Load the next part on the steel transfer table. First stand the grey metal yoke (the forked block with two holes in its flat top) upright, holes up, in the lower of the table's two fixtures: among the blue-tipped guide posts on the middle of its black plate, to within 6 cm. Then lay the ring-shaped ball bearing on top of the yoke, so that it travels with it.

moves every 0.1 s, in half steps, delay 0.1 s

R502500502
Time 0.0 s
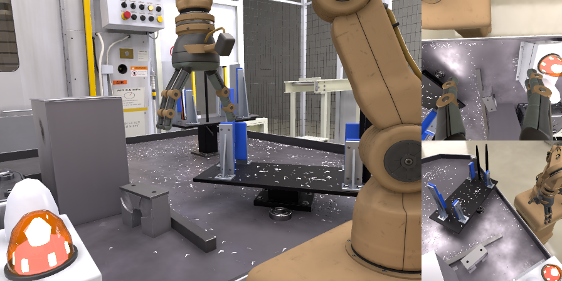C509 R494508372500600500417500445106t500437622i510562623m490562623e542466358

R500502504500504500500t500504500i500497500m500497500
R497504508498510502500t500509503i500493502m500493502
R493510513496522504500t500502500i500498500m500498500
R488516519496534504500t500505501i500496501m500496501
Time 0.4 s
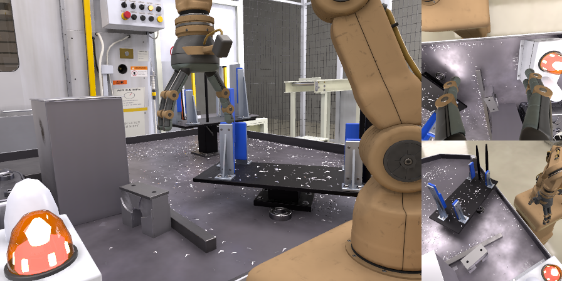C509 R493509373499600499414499450102t500442624i510558624m490558624e542466358

R484522525496544506500t500516503i500488503m500488503
R481526531493552507500t500501500i500499500m500499500
R479528532493556507500t500509501i500493501m500493501
R477528532495558510500t500491497i500507498m500507498
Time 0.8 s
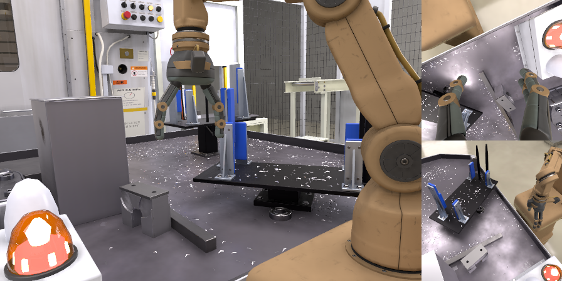C509 R488515379494600495401493489090t500449625i510553625m490553625e540468361

R477528534497558510500i500505498m500505498
R477526534497558510500t500491497
R477526536497558512500
R477528538497556512500
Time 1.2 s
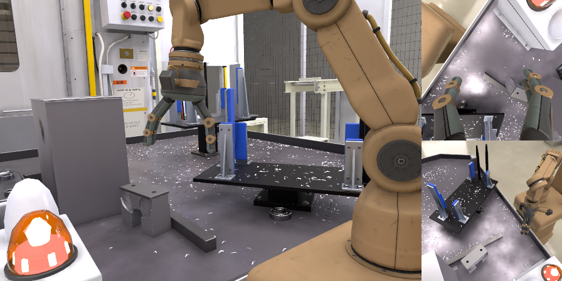C509 R483520386486599497405488528100t500442623i510557624m490557624e539469363

R477528538497556512500
R477526538499556512500
R474524540499556512500
R476526542499556512500
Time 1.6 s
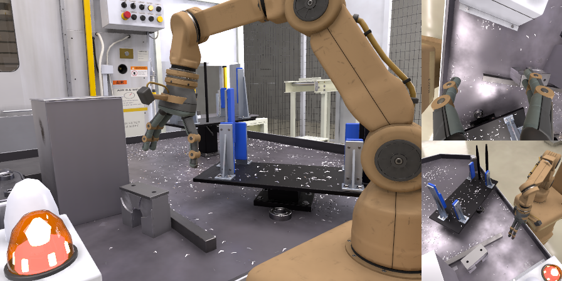C509 R478526394478597503427482565102t500441622i510558623m490558623e537470366

R476524544501556514500
R476522544503556514500
R476522546503554514500
R478522550503554516500
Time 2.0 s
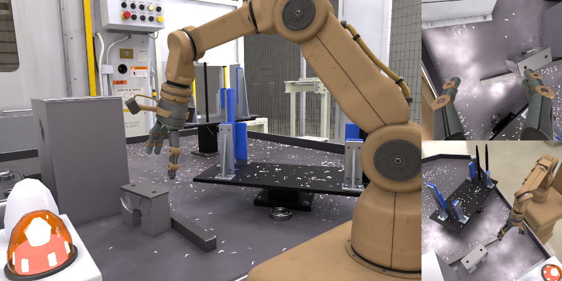C509 R472532404472595513463477590102t500441622i510558623m490558623e534473368

R477520552505552516500
R479520554507552515500
R479518558507552517500
R479516560509550517500
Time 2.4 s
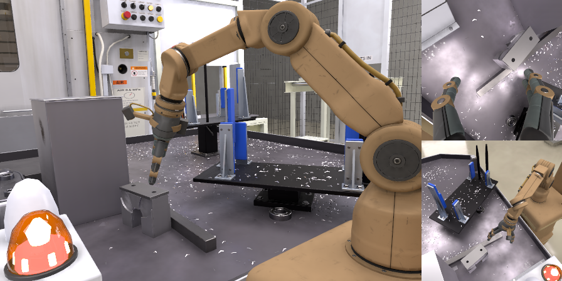C509 R466537417470591530510472596102t500441622i510558623m490558623e528478372

R479516562513548517500
R480518565515546517500
R481518563515544517500
R481518559517540517500
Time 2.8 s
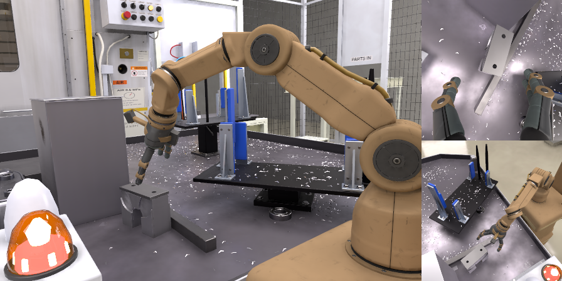C509 R462541431473584547546468583102t500441622i510558623m490558623e522486376

R484522551515530515500
R488526543513522511500
R491524529509514507500
R493518515506506504500
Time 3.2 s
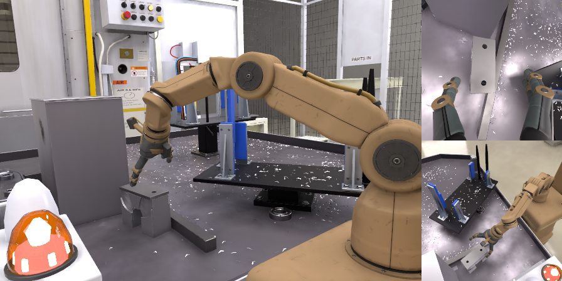C509 R459547441476577559563466570102t500441622i510558623m490558623e518494379

R497512508
hold
hold
hold
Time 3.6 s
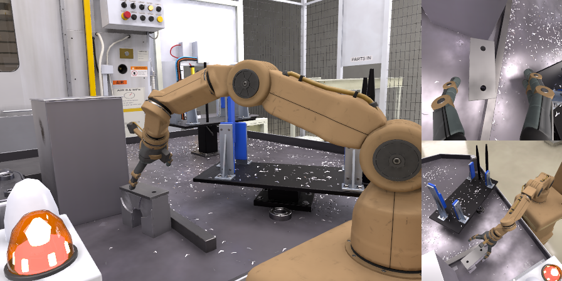C509 R459548441475576560564466569102t500441622i510558623m490558623e517495380

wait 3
R502498502
hold
hold
R500502500t500501501
R498510504500502500500t500506501i500496500m500496500
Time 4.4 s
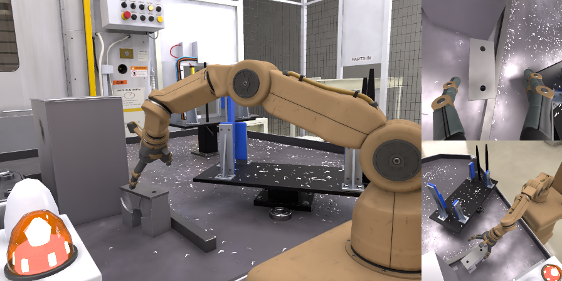C509 R459548442475576560564466569102t500441622i510558623m490558623e517495380

R493520507t500506500
R489534511i500496500m500496500
R487548513500502500500i500496500m500496500
R485554515t500502500i500496500m500496500
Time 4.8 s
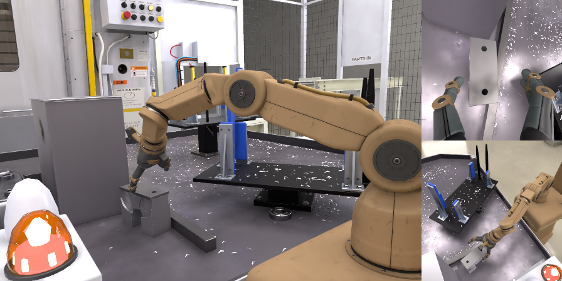C509 R457553443476576560564466569092t500447622i510554624m490554624e515500381

R487554513t500502500i500496500m500496500
R491548511t500503500i500496500m500496500
R493536507t500503500i500496500m500496500
R498522502t500503500i500496500m500496500
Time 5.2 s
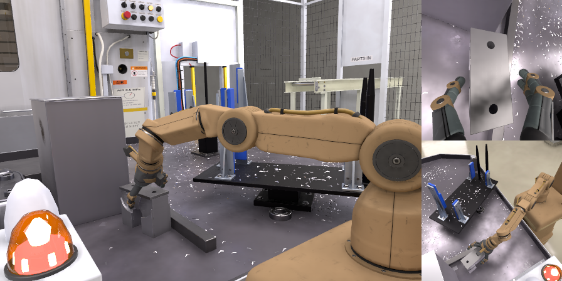C509 R454565446477576560565466568085t500449622i510549624m490549624e512520383

R500510500t500503500i500496500m500496500
Rt500503500i500496500m500496500
Rt500503500i500496500m500496500
Rt500503500i500496500m500496500
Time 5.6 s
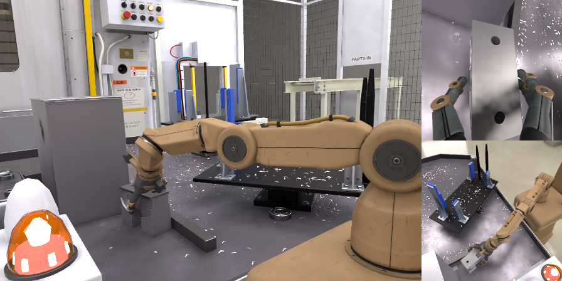C509 R454568446477576561565466568077t500453622i510544623m490544623e512521383

Rt500503500i500496500m500496500
Rt500504500i500496500m500496500
Rt500504500i500496500m500496500
Rt500504500i500496500m500496500
Rt500503500i500496500m500496500
Rt500498500i500495500m500495500
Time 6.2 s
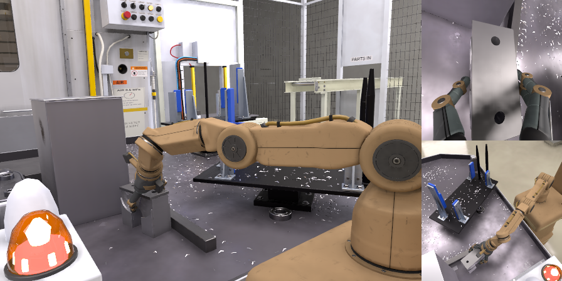C509 R454568446477576561565466568065t500458622i510538623m490538623e512521383

Rt500498500m500495500
Ri500501500m500495500
Rm500495500
Rm500495500
Rt500506500i500497500m500497500
Rt500519499i500487499m500488498
Rt500531495i500478497m500479495
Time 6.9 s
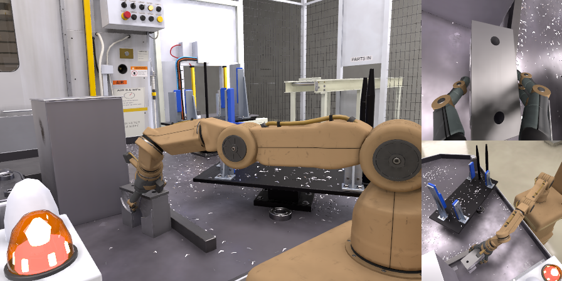C509 R454568446477576561565466568062t500458622i510536623m490532624e512521383

Rt500534492i500475495m500474493
Rt500534491i500474494m500473492
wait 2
R502500502502498500500
R502504504506498499500
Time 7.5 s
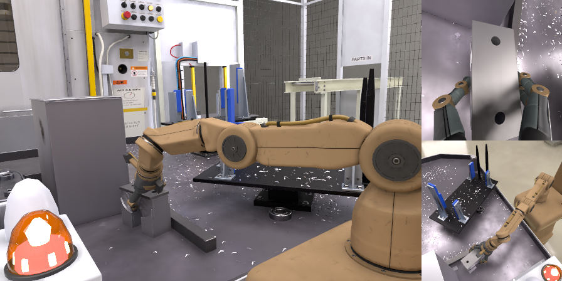C509 R453568446476576560565466568057t500461622i510535623m490531623e512521383

hold
R502506502506498497500
hold
hold
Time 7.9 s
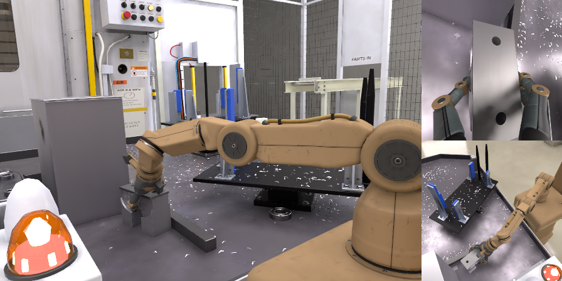C509 R453568446476574562564464568057t500461621i510535623m490531623e512520383

hold
Rt500527495i500479496m500479495
Rt500519498i500485498m500484497
R504506502t500515499i500488498m500488498
Rt500512500i500490499m500490499
Rt500510500i500492499m500491499
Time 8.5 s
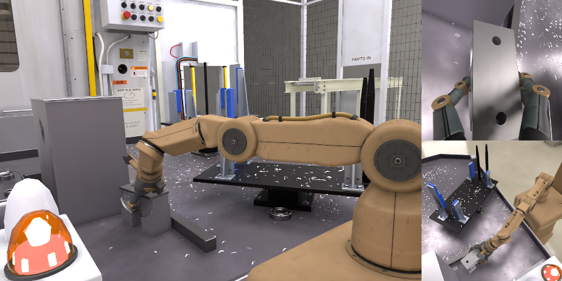C509 R453568446476574563564464568059t500460621i510536623m490531623e512518383

Rt500508500i500493499m500493499
R502506502t500507500i500494499m500494499
R502508502i500495500
R502508502t500506500m500495499
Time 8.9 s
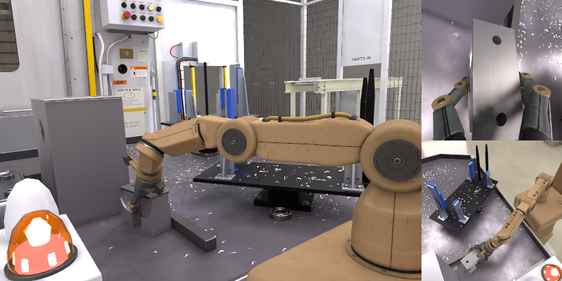C509 R454569446476574563564463568059t500460622i510536623m490531623e512519382

hold
Rt500504501
Rm500495500
hold
Rt500506500i500494500m500493500
Rt500517498i500486498m500486497
Rt500528494i500477496m500477494
Rt500533491i500474494m500474492
R502500500t500533491i500473494m500473492
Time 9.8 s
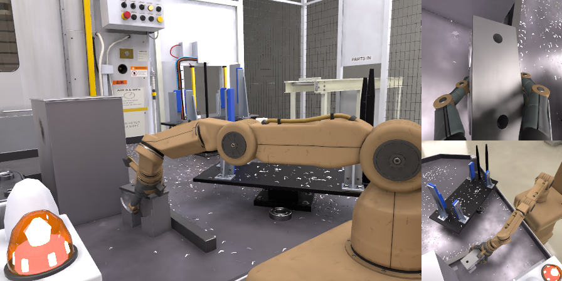C509 R454569446477574563563462568055t500462622i510534623m490530623e512520382

hold
hold
R502496500
R500490500
R500480500500500502500
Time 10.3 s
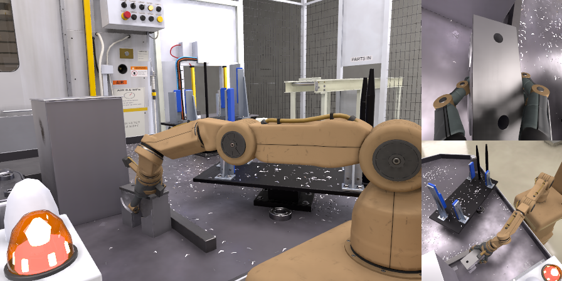C509 R454570446477574563563462567054t500464622i510534623m490529623e512520382

R500466500
R500448498502498502500
R504434498t500533491i500474494m500475493
R518410498500496502500
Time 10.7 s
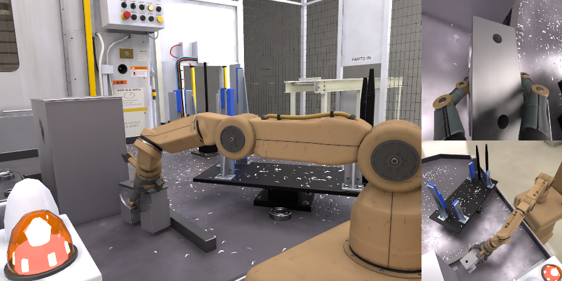C509 R453565446477574563563462568054t500463622i510534623m490529623e512516382

R532398501500494500500
R550404500
R562416499500496500500
R575426496
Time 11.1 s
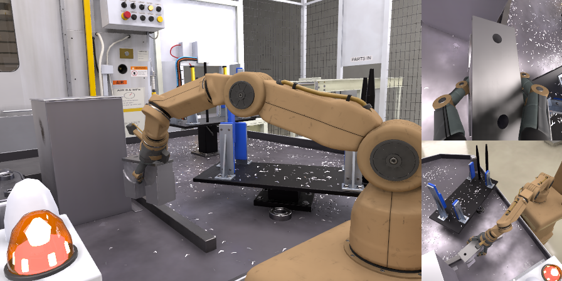C509 R459547447475574563561462570054t500462622i510533623m490529623e518497381

R583436491500498500500
R589446488498500500500
R596452486498502500500
R600458484498506502500
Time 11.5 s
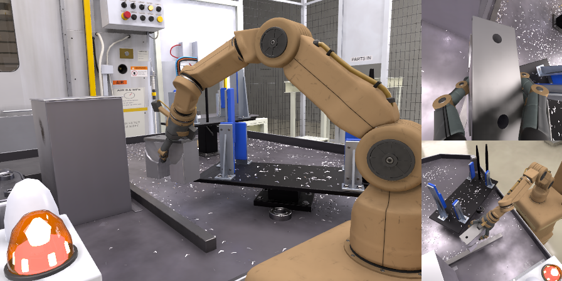C509 R476535446474574561559462571054t500462622i510533623m490529623e531478377

R604464487500508502500
R605468491500510500500
R605472495500514500500
R604474501500516500500
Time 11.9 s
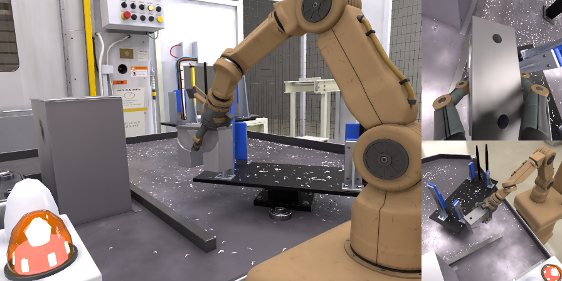C509 R498528444476574562563463568054t500462622i510533623m490529623e545468370

R604476509500518500500
R603480521502522498500
R600484533502524498500
R592490546502522500500
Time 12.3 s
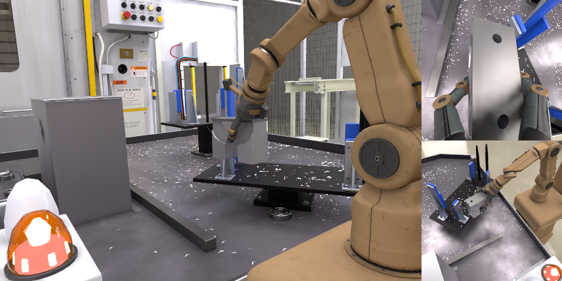C509 R523524447486574566573463558054t500462622i510533623m490529623e555465365

R587498558500522500500
R581508565500520498500
R577516567502518498500
R573526566502516500500
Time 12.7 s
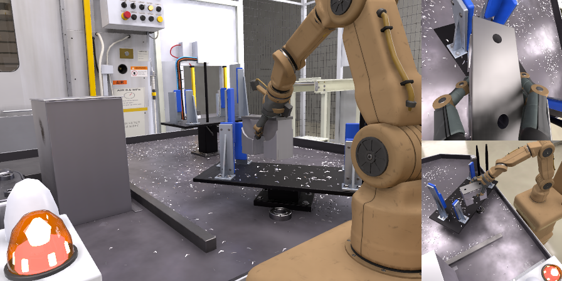C509 R542527461496574567580463547054t500462622i510533623m490529623e556468375

R569536562502514500500
R560548551502510500500
R549552540502508500500
R532544523
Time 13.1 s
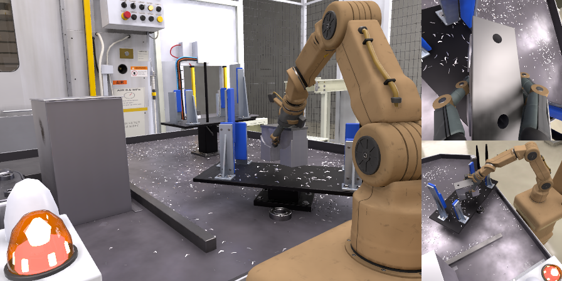C509 R555538474501575567584463540054t500462622i510533623m490529623e559476388

R515534507
R504520498
R500508496
R500506496
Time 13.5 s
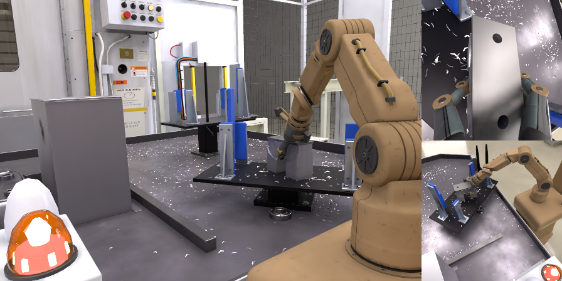C509 R559546476502574567584462538054t500463622i510533623m490529623e559478391

R502506498
R502508498498502502500
hold
hold
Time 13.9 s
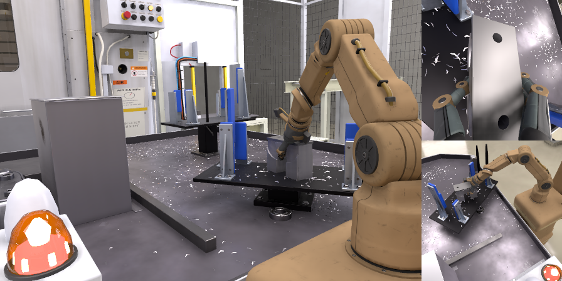C509 R558546476503573568584461538053t500463621i510533623m490529623e559479391

R502512500t500525495i500480496m500481495
R502510500t500509499i500493499m500493499
R502508500t500499500i500501500m500501500
R502506500t500499500i500501500m500501500
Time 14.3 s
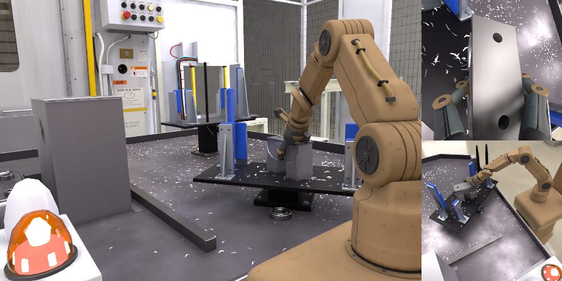C509 R558546476503573568584461538054t500463621i510534623m490529623e559479391

Rt500499500i500502500m500502500
R500504500t500499500i500502500m500502500
R500502500t500495500i500505500m500507500
Rt500489500i500510500m500517500
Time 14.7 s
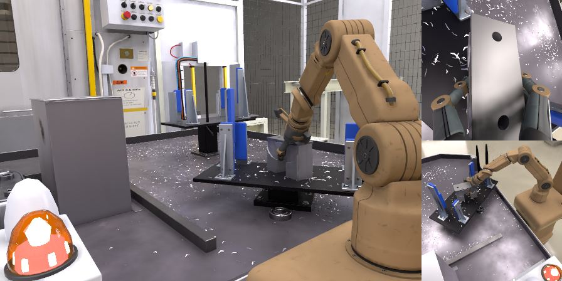C509 R559546476503574567584462538060t500460621i510536623m490533623e559479391

Rt500487500i500514500m500523499
Rt500492501i500511500m500517499
Rt500497501m500506500
Rm500499500
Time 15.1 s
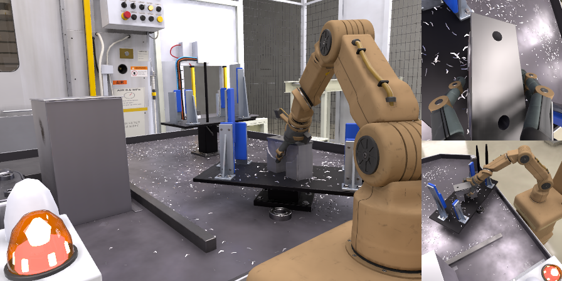C509 R559546476503574567585463538089t500448622i510549624m490553623e559479391

Rt500501500
Rm500498500
R500498500
R502488498
R504474494
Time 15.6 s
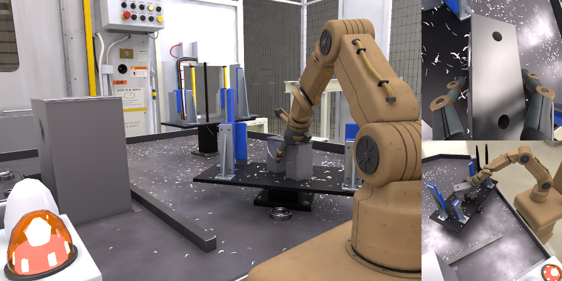C509 R559545476503574567585463538087t500449622i510550623m490551623e559478391

R507450487500502500500
R504430478502500500500
R479430460504492502500
R452444446505484508500
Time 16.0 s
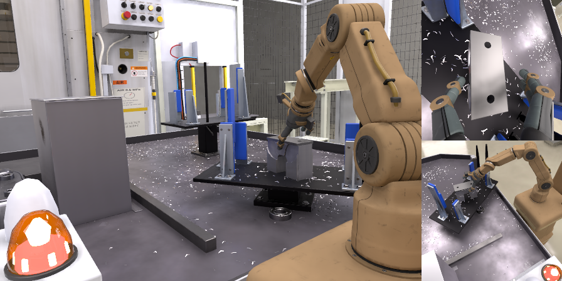C509 R559534472502573568585462538087t500449622i510550623m490551623e560474385

R435470440507480513500
R431496444509482515500
R446512455507492513500
R463518467503498510500
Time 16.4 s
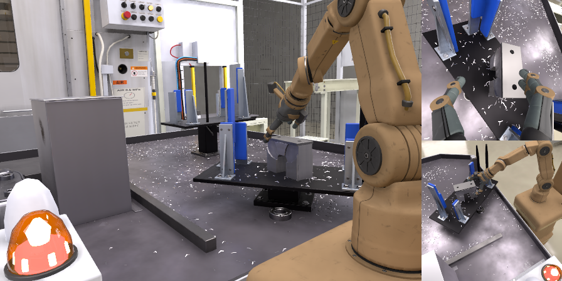C509 R545528459487568572583467546087t500449622i510550623m490551623e559467372

R472520472501502508500
R472520476503504508500
R476522480501506508500
R483522485499508508500
